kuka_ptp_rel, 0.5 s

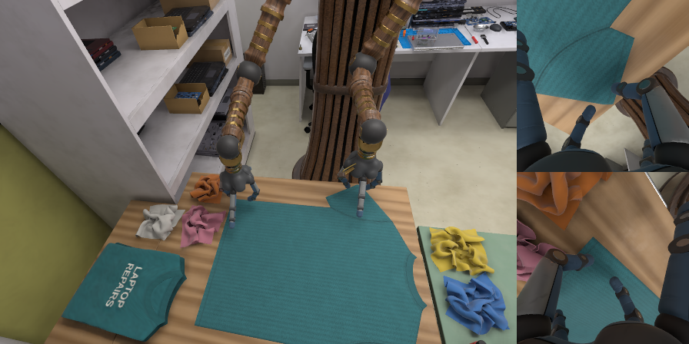R joints 54 32 -67 76 29 -90 -84, 672 -379 839, 0 0 -100, -6 100 0, 49, tips 0 -36 178, 145 0 159, 0 33 178, -143 0 160. L joints -92 28 97 98 -27 -94 85, 531 71 839, 0 0 -100, 6 -100 0, 49, tips 0 35 179, 146 0 157, 0 -34 179, -146 0 157. Torso joints 553. Base. Camera 1244 -49 1699, -62 -26 -74, -26 96 -11

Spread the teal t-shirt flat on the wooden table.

R: PTP_REL {A1 -0.12, A2 -0.47, A3 -0.16, A4 -3.13, A5 -0.22, A6 2.92, A7 -1.94}
R: GRIP(49.7)
R: SET_thumb({thumb_x 0.0, thumb_y 1.5, thumb_z 0.7})
R: SET_index({index_x -0.4, index_y 0.0, index_z -0.5})
R: SET_middle({middle_x 0.0, middle_y -0.4, middle_z -0.2})
R: SET_ring({ring_x -0.6, ring_y 0.0, ring_z -0.8})
L: PTP_REL {A1 -1.87, A2 -0.60, A3 2.69, A4 -1.88, A5 0.72, A6 2.75, A7 1.16}
L: GRIP(49.6)
